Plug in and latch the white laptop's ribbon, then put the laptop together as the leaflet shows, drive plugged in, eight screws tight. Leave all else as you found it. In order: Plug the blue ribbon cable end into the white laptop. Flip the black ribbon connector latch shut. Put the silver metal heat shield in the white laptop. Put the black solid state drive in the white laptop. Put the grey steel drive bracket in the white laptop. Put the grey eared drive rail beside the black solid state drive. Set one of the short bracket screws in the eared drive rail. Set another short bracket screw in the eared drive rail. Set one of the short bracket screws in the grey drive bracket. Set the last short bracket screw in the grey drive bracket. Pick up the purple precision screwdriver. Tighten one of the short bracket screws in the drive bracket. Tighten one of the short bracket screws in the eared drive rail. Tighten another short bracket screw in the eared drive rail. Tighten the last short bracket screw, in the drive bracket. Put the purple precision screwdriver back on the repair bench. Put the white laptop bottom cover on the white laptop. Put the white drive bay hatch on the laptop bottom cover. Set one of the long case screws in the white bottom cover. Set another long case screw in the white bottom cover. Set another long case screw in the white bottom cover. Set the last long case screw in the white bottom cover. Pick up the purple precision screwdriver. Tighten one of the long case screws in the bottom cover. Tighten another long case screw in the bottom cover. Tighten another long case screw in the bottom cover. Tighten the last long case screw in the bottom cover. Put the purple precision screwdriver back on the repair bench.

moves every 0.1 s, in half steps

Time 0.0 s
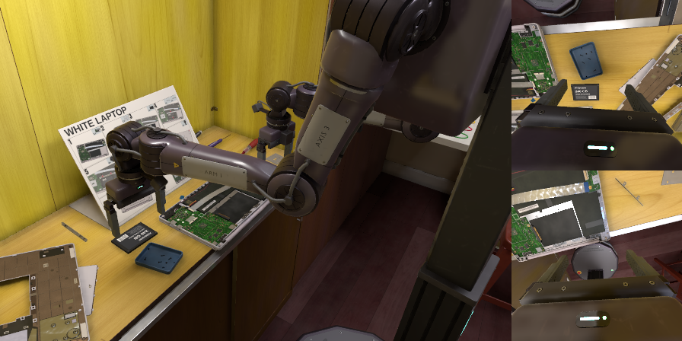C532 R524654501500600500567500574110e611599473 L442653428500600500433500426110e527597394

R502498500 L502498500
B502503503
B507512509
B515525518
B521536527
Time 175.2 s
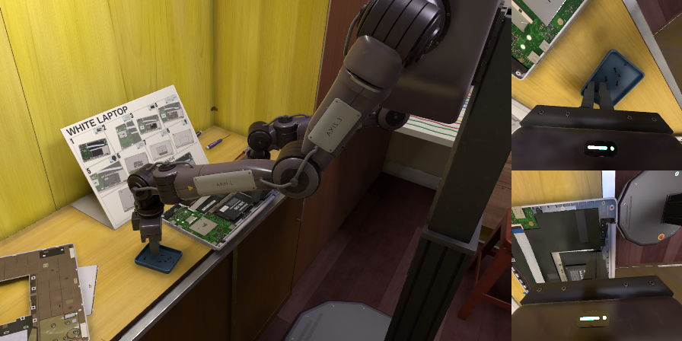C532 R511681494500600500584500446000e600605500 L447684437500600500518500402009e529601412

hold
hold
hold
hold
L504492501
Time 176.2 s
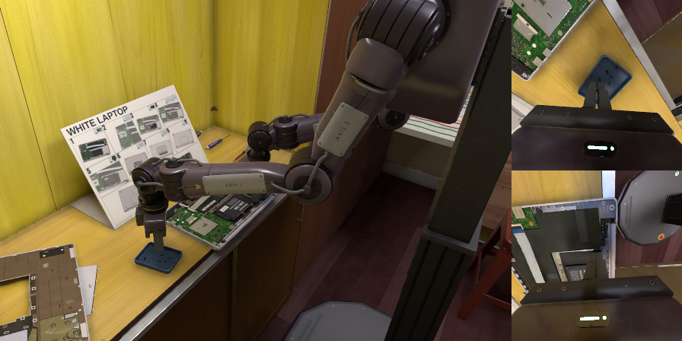C532 R511681494500600500584500446000e600605500 L451678435500600500518500402003e535603411

L519490492
hold
hold
hold
hold
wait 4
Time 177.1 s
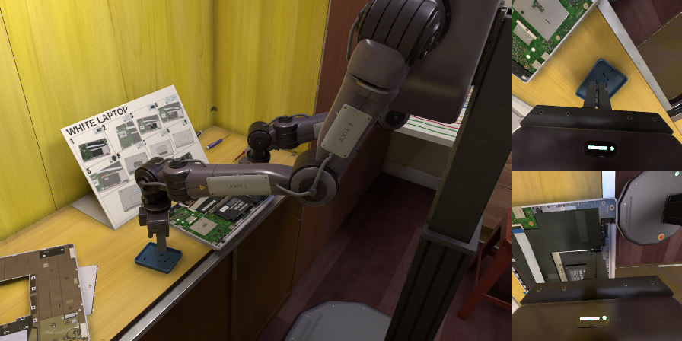C532 R511681494500600500584500446000e600605500 L452678434500600500518500402003e538604411

Le487496488
Le482494481
Le480492482
Le478492484
Le476490485
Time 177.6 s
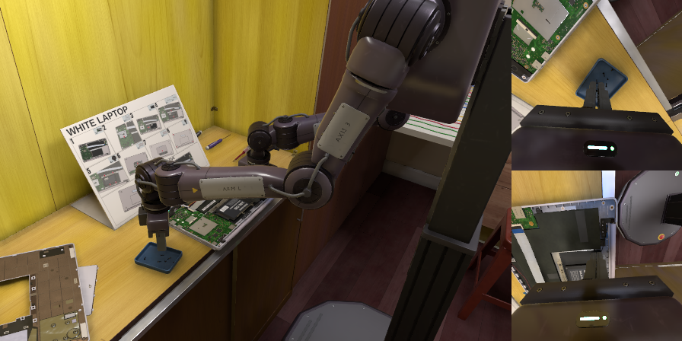C532 R511681494500600500584500446000e600605500 L452678434500600500518500402003e534603407

Le476490485
L502484502500496502500
L505466503503492503500
L520452518510474510500
L540446532515454515500
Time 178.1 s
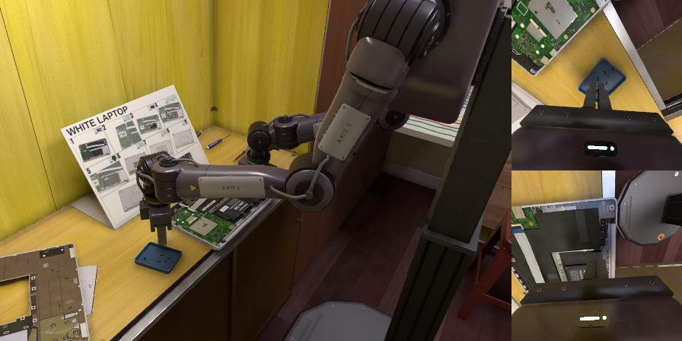C532 R511681494500600500584500446000e600605500 L454672436496600503528504404003e537604406

L557460545525440519500
L564480552531432520500
L564494552534430517500e609504473
L560496551540430516500e602496472
L555496548544432513500e601488483
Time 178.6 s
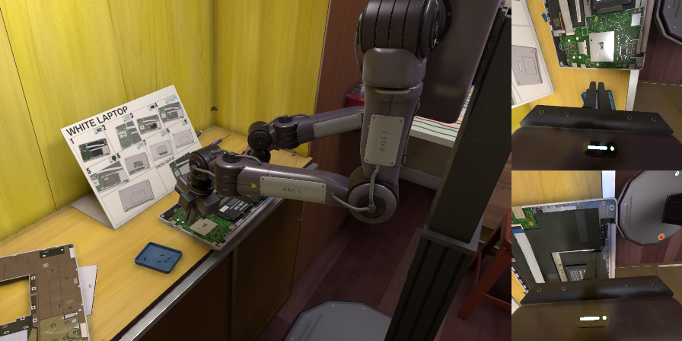C532 R512681494500600500584500446000e600605500 L469666449472593522574536443003e567607403

L555494548547434510500e598482500
L555494546551436508500e597474514
L554494544552438505500e584472502
L552492544556442502500e565472478
L555492546559446500500e550474465
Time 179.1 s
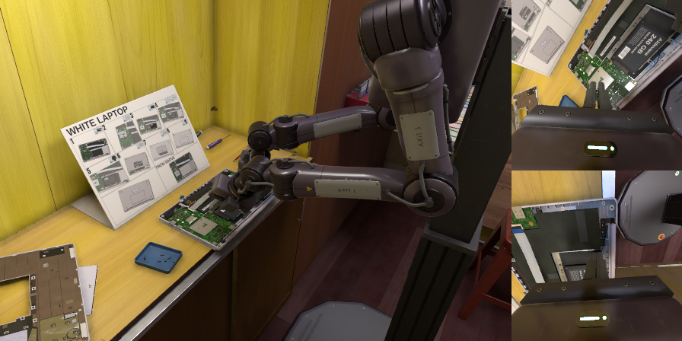C532 R512681494500600499584500446000e599605500 L484665461448576540585550516003e591600401

L557494547563450499500e539474461
L561498548567454496500e530478467
L562512550568458494500e521486483
L560526553568462494500e509496502
L546538545556472494500e492506512
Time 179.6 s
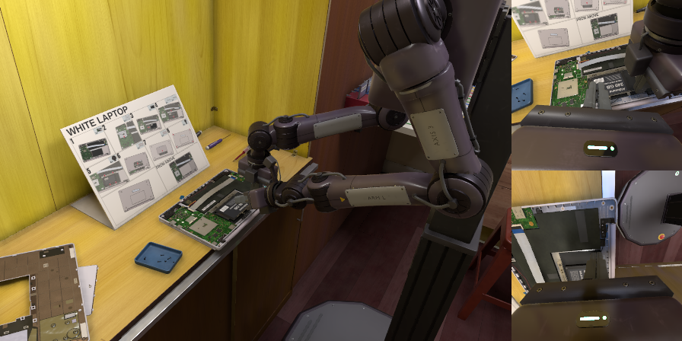C532 R512681494500600500584500446000e599605500 L500667474431550553567517572003e599595395

L532544536542482495500e479514517
L517538523522490497500e479514515
L511526512
L506512507
hold
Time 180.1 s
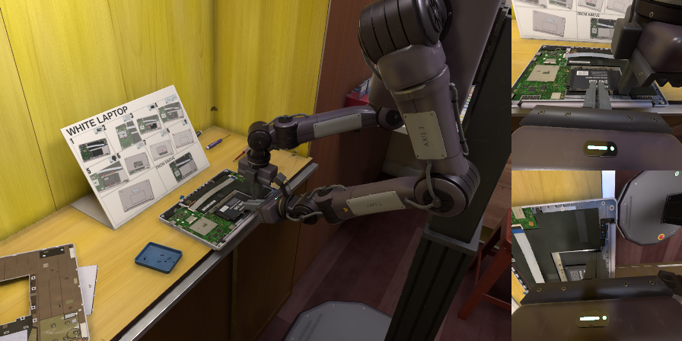C532 R512681494500600499584500446000e599605500 L505676480427541555561500580003e595598399

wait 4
L500500498
hold
hold
L502500500
hold
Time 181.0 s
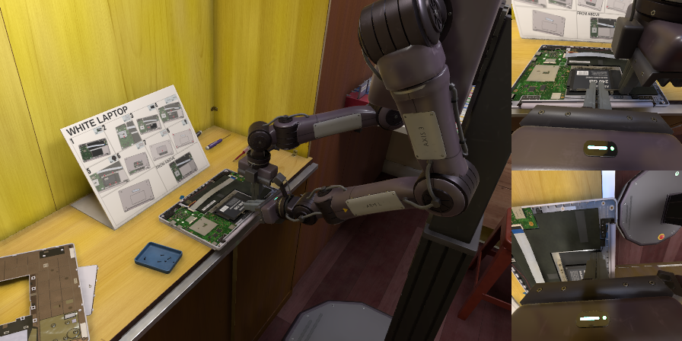C532 R512681494500600500584500446000e599605500 L505676480428541555561500579003e595598399

hold
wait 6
L506500511e494504499
L513500524e493506504
L514500530e490506508
L515500532e488506509
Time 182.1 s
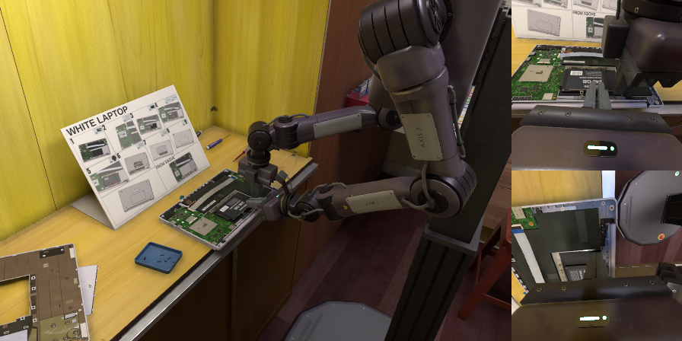C532 R512681494500600500584500446000e599605500 L506676484428541555561500579003e593599400

L511502522e490506508
L509506512
hold
L502500502
hold
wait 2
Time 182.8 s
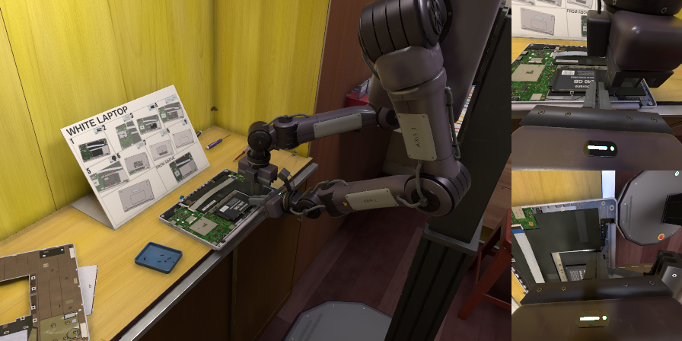C532 R512681494500600499584500446000e599605500 L508677488428541555561500579003e592600401

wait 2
L504502499502500500500
L504504499
L502504500
L500502502
L500502502
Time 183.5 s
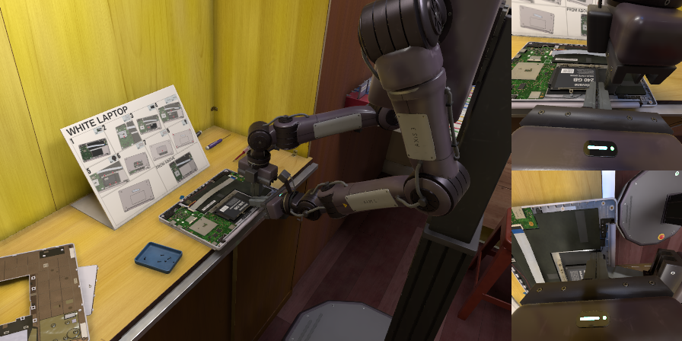C532 R512681494500600500584500446000e599605500 L508678488428541556561500579003e592600401

hold
hold
L502500500
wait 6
L500500500500500500505
hold
hold
L502498500
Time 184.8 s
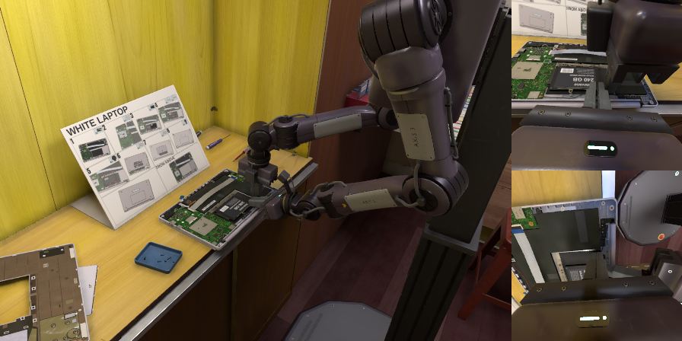C532 R512681494500600499584500446000e599605500 L508679488428541556561500579003e592600402

hold
hold
hold
hold
L507488494
L510476492
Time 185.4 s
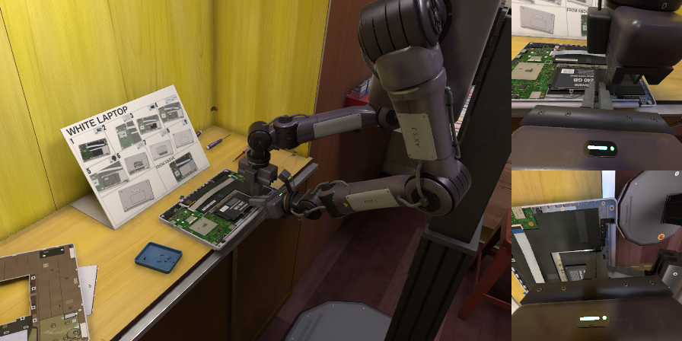C532 R512681494500600499584500446000e599605500 L509677487428541556561500579007e592600401

L510476490
L509480492
L505488495
hold
hold
hold
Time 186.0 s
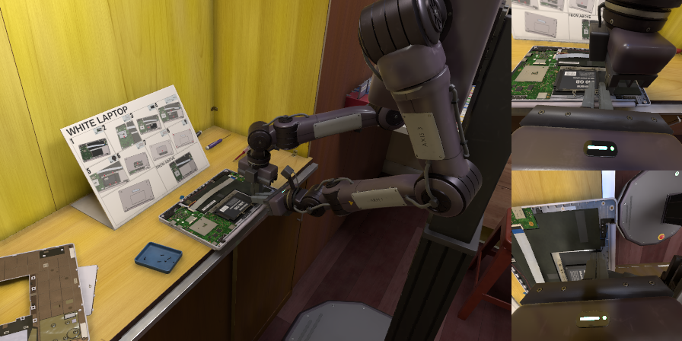C532 R512681494500600499584500446000e599605500 L510674486428541556561500579007e595598398

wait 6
R502498502
R504496501
R504496499
R505498497
R505498497
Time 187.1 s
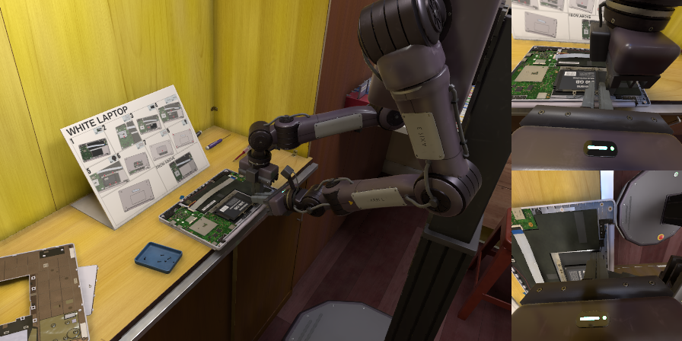C532 R512681493500600500584500446000e600605500 L510674486428541556561500579007e595598399

R505500497
hold
R504500499
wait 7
R500500498
hold
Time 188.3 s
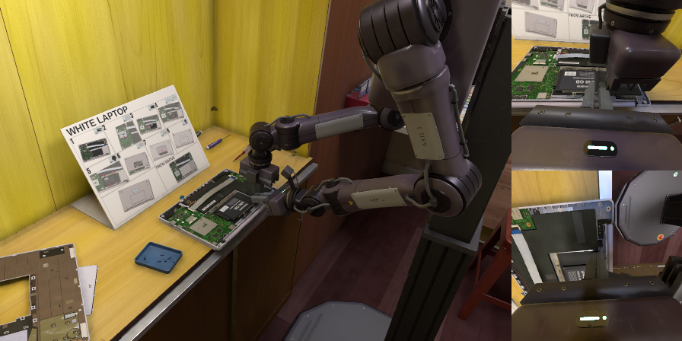C532 R513681493500600500584500446000e600605500 L510674486428541556561500579007e595598399

R502500500
R502500500
hold
hold
hold
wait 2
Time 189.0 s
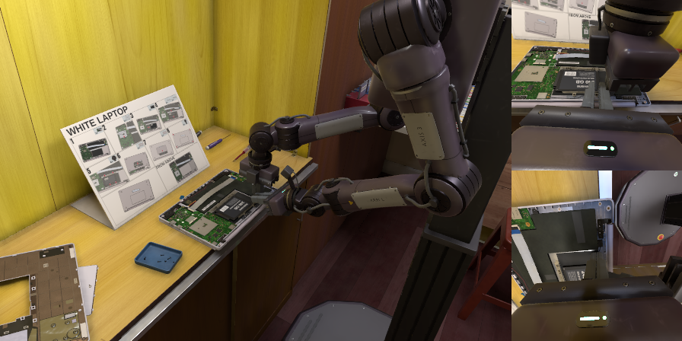C532 R513681493500600500584500446000e600605500 L510674486428541556561500579007e595598399

hold
R502500500
hold
hold
hold
R502500500
hold
R502500500
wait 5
R502500500
R502502500
hold
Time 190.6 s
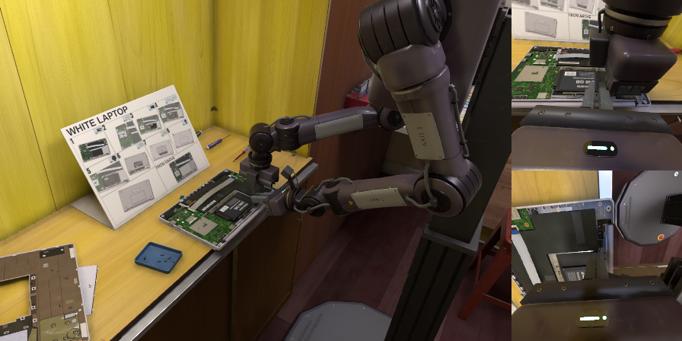C532 R513682493500600500584500446000e600605500 L510674486428541556561500579007e595598399

R502502500
hold
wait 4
R502502500500500500510 L502498500
R502502500500500500509
hold
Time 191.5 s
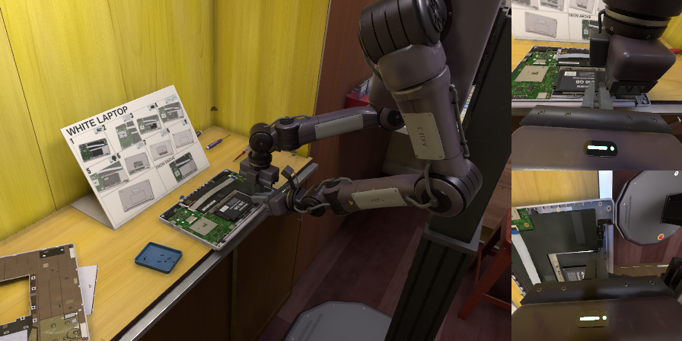C532 R513682493500600499584500446000e600605500 L510673486428541556561500579007e595598399

hold
hold
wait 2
R502498500
hold
hold
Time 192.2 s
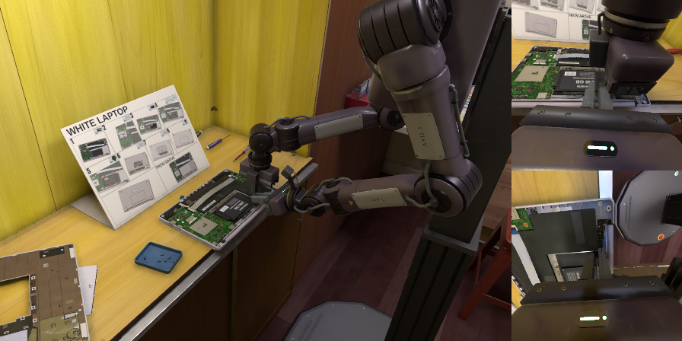C532 R513682493500600500584500446008e600605500 L510673486428541556561500579007e595598398

R502490500
R502482500
R502480500
R502486500
R502492500
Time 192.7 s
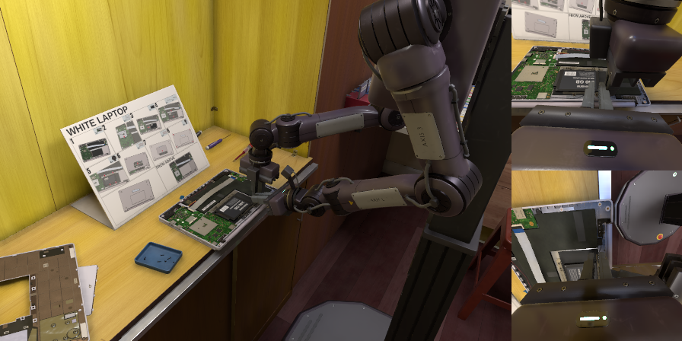C532 R513679493500600500584500446008e601605500 L510673486428541556561500579007e595598398

hold
hold
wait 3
L497486495493502504500
L486474484483508506500e509494486
L466478464460522513500e493498469
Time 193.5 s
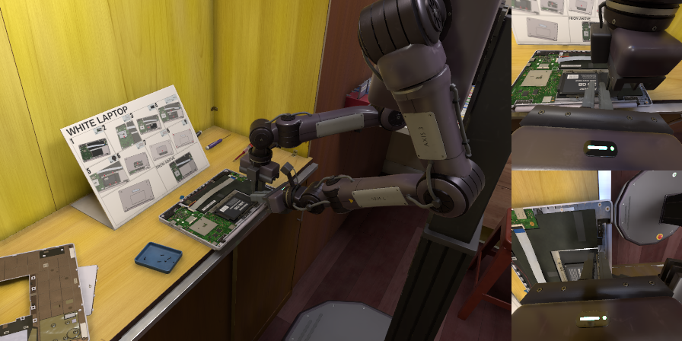C532 R513679493500600499584500446008e601605500 L509671485428543555563506578007e596597397

R502496500500500500540 L448490446437534520500e465508450
R500484498502498500540 L442500439423546524500
R502468500502494500540 L445506442420552525500
R509448506502482502540 L448506446421558523500
R524438515503468503537 L452506449425562520500e407504438
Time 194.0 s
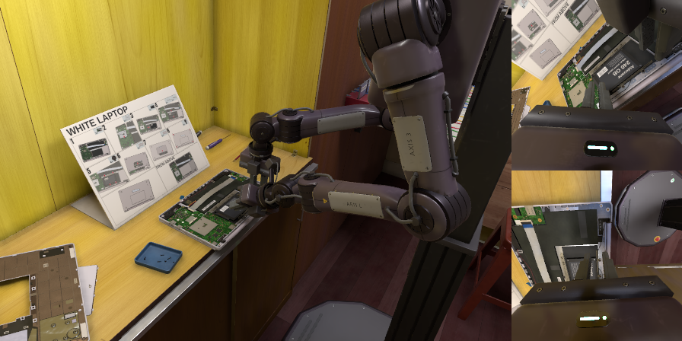C532 R513674493500600500586500449021e603606502 L495671471438562548578555530007e581599381

R547448531505450505500 L459504451426566518500e399496440
R571470546509434502500 L461506453430570515500e397488448
R583490556511426502500 L461504453433574512500e397482457
R584502560513422501500 L461506453437578509500e399480468
R584506558513422501500 L459504453440580507500e402478480
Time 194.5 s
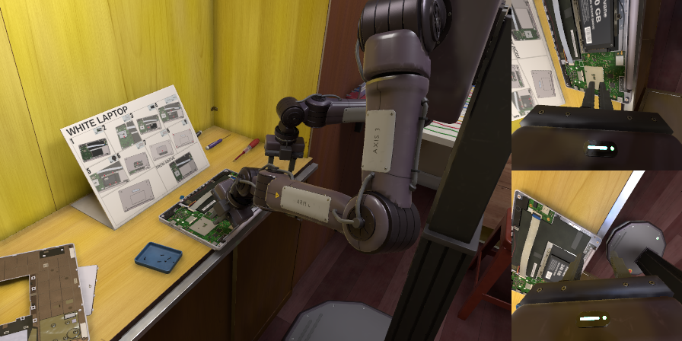C532 R529665504495600506600505503050e624607510 L483672458455582535557557441007e554596368

R583506556512426499500 L459504451444582504500e407478493
R579506553512436497500 L461504451449586501500e409478505
R571504546510450498500 L461504451452590496500e412478517
R557504537508468498500 L459502450458590493500e414478527
R543504528504482499500 L456502448461592490500e415476532
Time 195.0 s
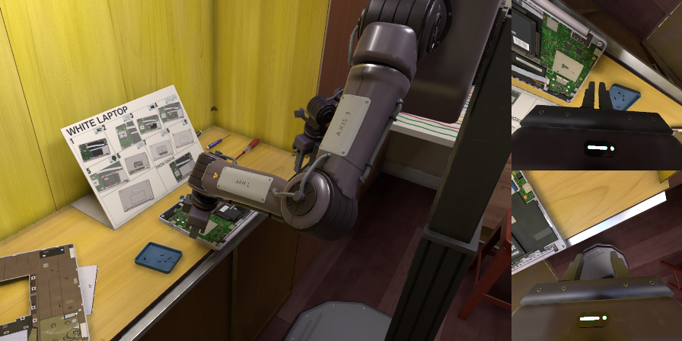C532 R549666518490599512581501559050e645601518 L471674444475595519486515402007e529589369

R531502520502492500500e521490510 L455504444466592487500e418472538
R521500514 L451506443470590484500
R512500508 L456514446476578485500
R506502501500500500500 L464520457485560487500
L482524475492538491500
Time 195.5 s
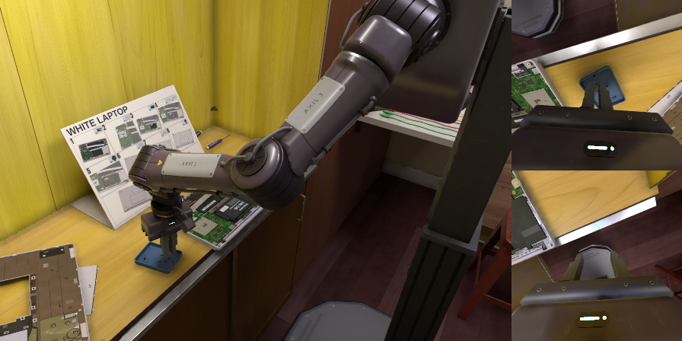C532 R555667522489599513577500564050e649599520 L457678428498600502417499444007e511582380

R502498500 L496522493495520495500
L502514500498508498500
hold
hold
hold
L502498500
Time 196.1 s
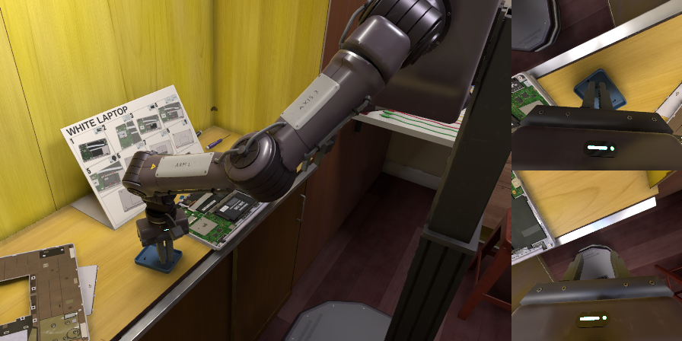C532 R555667521489599513577500564050e649599520 L456681427500600500412500452007e509582383

hold
R502500502
L504496501
hold
R502500500 L502498502
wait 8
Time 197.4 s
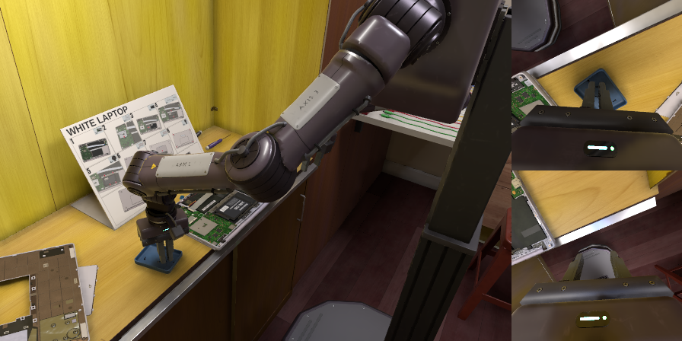C532 R555667522489599513577500564050e648599520 L456681427500600500412500452007e510582383

L502506500
L502512500
L502512502
L502510502
hold
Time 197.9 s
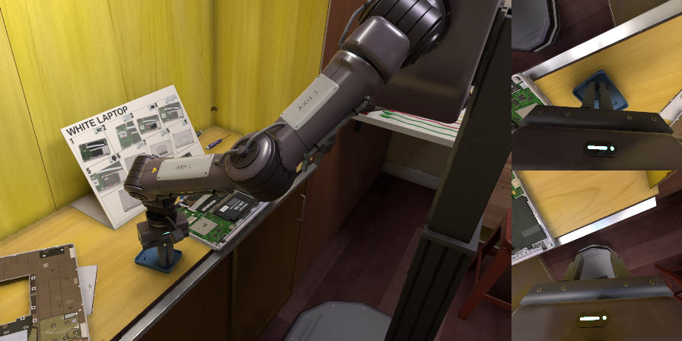C532 R555667522489599513577500564050e648599520 L456684427500600500412500452007e510583385

hold
L502498500500500500497
hold
hold
hold
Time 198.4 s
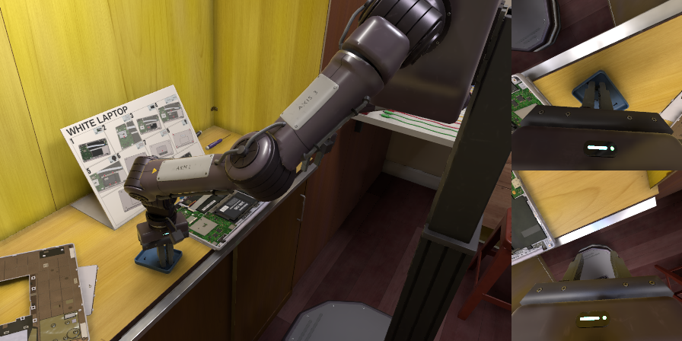C532 R555667522489599513577500564050e648599520 L456684427500600500412500452005e509583385

hold
L504498499500500500505
hold
hold
hold
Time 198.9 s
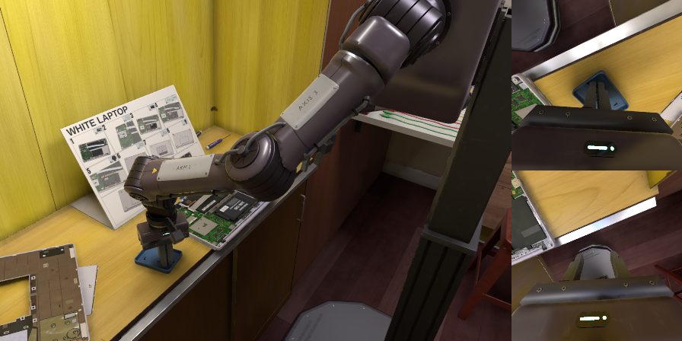C532 R555667522489599513577500564050e648599520 L456684427500600500412501452003e510583385

hold
hold
L494490509498494500500
L483484518498484500500
L471488529500470502500
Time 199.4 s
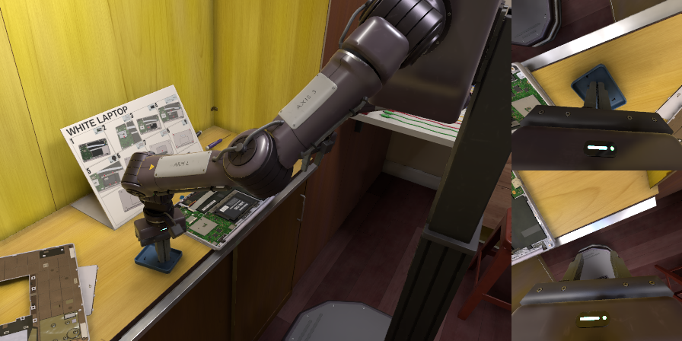C532 R555667522489598513577500564050e648599520 L453682430500600500416500445003e508583387

L464498534500464502500
L473504528500472500500
L487508515500486500507
L499506504
hold
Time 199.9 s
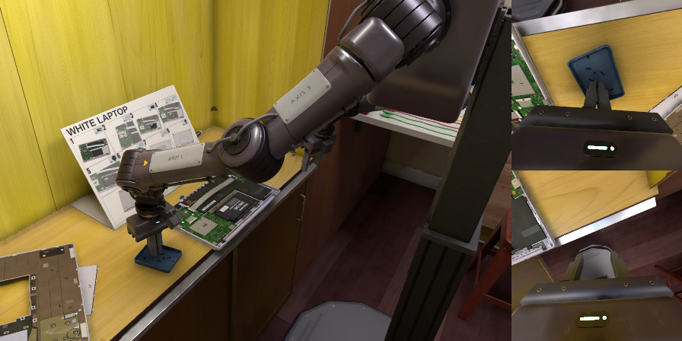C532 R555667522489598513577500564050e648599520 L448683435500600500427500431003e506583397

L503504497500500500500
hold
L502498502
L504496501
L504490499
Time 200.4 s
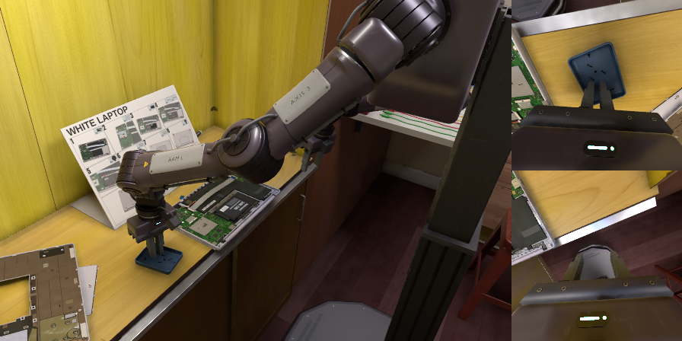C532 R555667522489599513577500564050e649599520 L448684435500600500427500431009e506583397

L502484500
L502482500
L502486500
L502490500
hold
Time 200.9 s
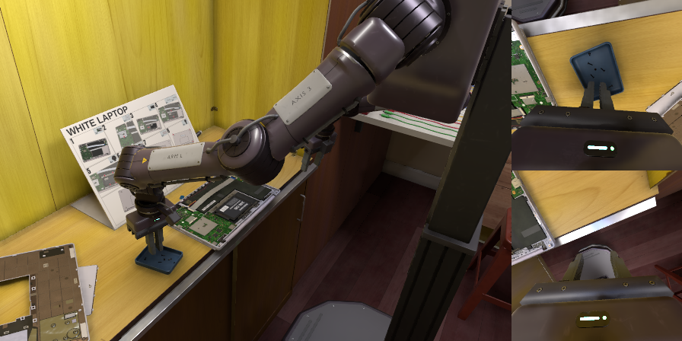C532 R555667522489599513577500564050e649599520 L448681435500600500427500431009e506583395

hold
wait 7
L504484499500504500500
L506472501500514500500
L508470500500540500500
L510476500500568500500
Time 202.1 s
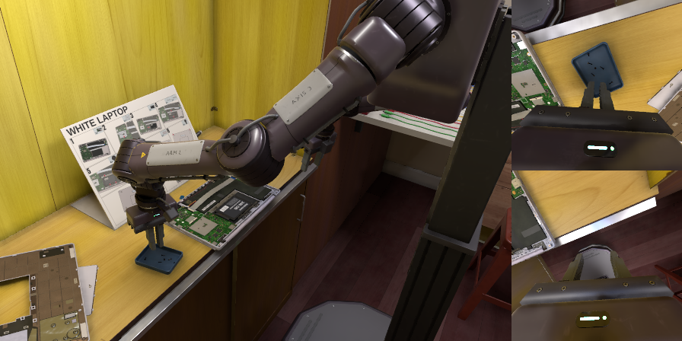C532 R555667522489599513577500564050e649599520 L449677435500600500418500443009e505582392

L510476500500586500500
L513478501500596500500
L513480503500600500500
L513480501500600500500
L513480501500594500500
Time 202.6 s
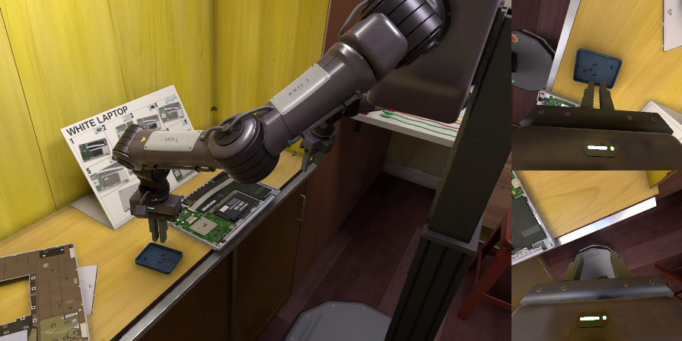C532 R555667522489599513577500564050e649599520 L451671435500600500404500528009e502577388

L513480501500584500500
L515482501500566500500
L515482501500548500500
L515480501500526500500
L515480503
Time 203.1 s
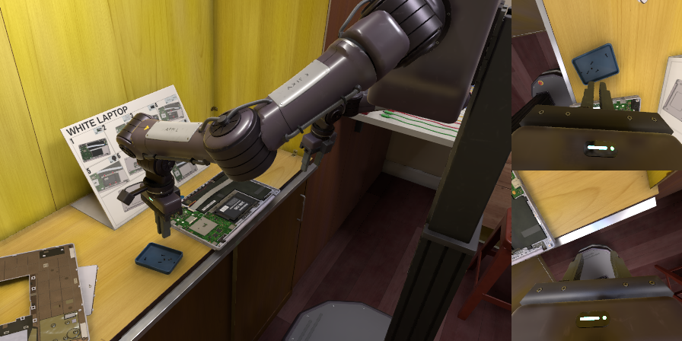C532 R555667522489599513577500564050e649599520 L454666436500600500433500574009e501573384

hold
hold
L502498500
hold
hold
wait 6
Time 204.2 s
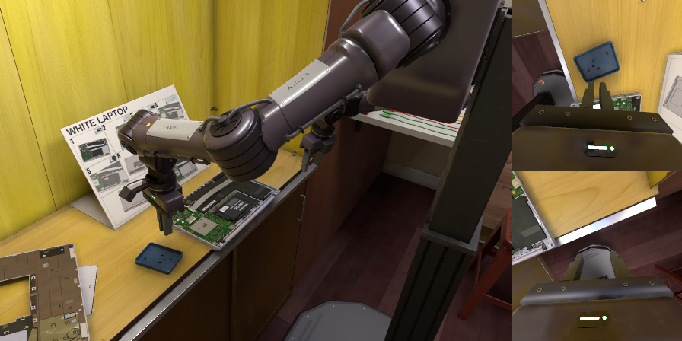C532 R555667522489599513577500564050e649599520 L455665436500600500433500574009e501572383

L507512492500510500500
L509528484500526500500
L510538479500552500500
L508540482500574500500
L507540486500578502500
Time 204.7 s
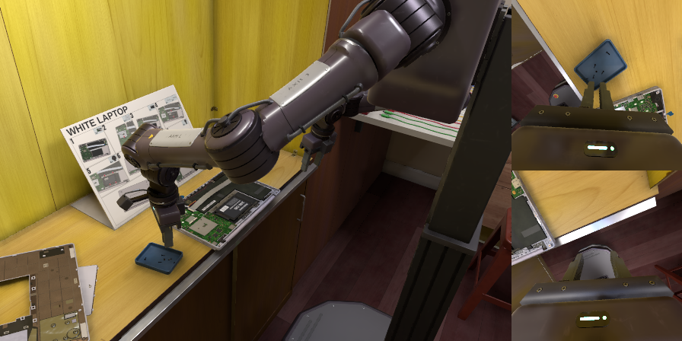C532 R555667522489598513577500564050e649599520 L457673432500600499464501593009e502573382

L506536491502570502500
L505530495500548500500
L502522500500526500500
L502512502
hold
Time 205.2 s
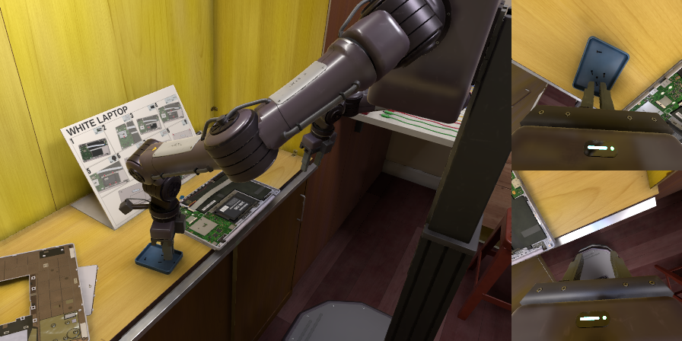C532 R555667522489599513577500564050e648599520 L457681431500600500502500600009e502574384

L502498500500500500500
L502498500
hold
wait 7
L502504500
L502512500
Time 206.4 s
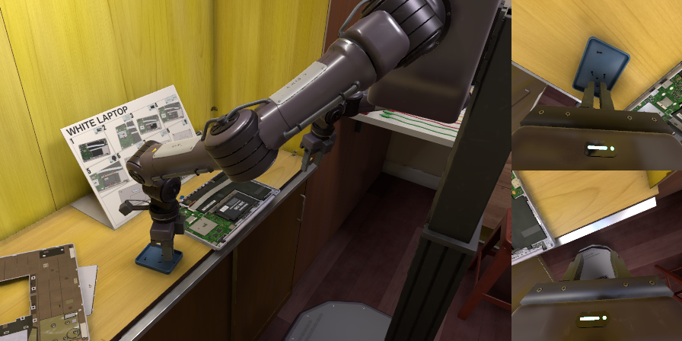C532 R555667522489599513577500564050e648599520 L457682431500600500502500600009e502574384

L504514501
L504510501
L502506500
hold
L502498502
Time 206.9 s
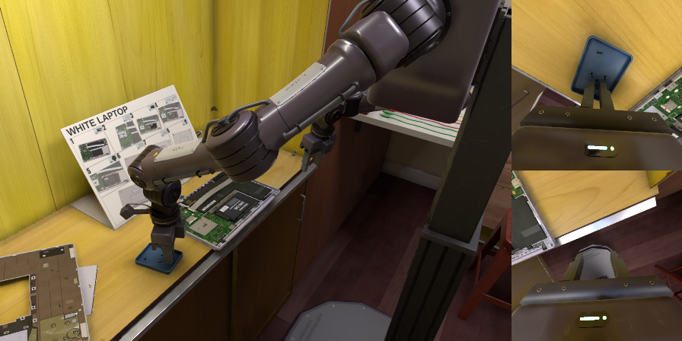C532 R555667522489599513577500564050e648599520 L457684431500600500502500600009e502575386

L502498502500500502497
hold
hold
hold
L502498500500500500497
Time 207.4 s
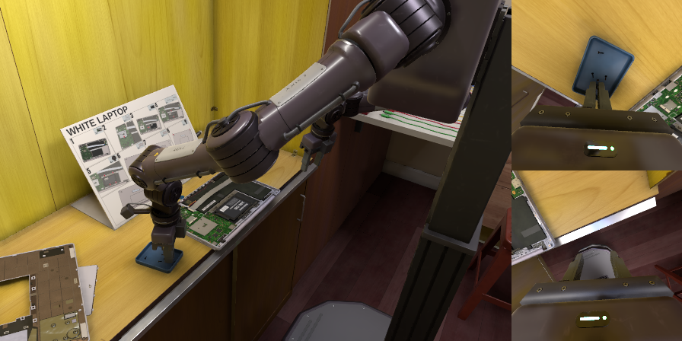C532 R555667522489599513577500564050e648599520 L457684431500600500502500600003e502575385

hold
hold
L493490506500514500509
L482484510500532500500
L468488515500558500500
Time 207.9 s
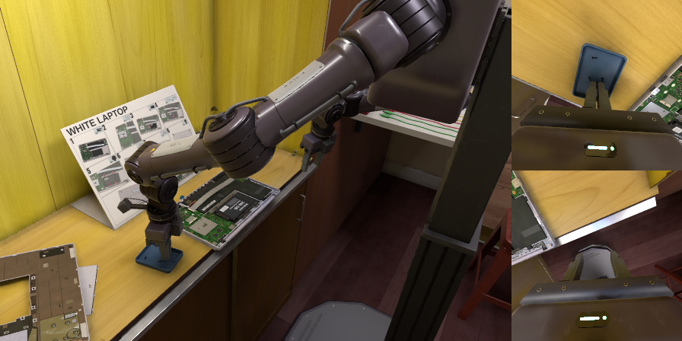C532 R555667522489598513577500564050e648599520 L454682432500600500519500598003e501574387

L461494520500576500500
L461498520500576500500
L467500517500566500500
L476504513500548502500
L485508507500528502510
